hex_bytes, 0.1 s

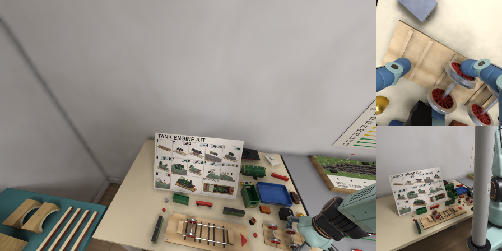R 426 677 137, 0 100 1, -97 0 25, 65, tips 0 -46 147, 33 17 147, -34 18 148. Base. Camera 716, 0 63 78, 100 0 0

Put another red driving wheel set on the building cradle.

80C838770800800800A4E800800800800800800800800800800800800
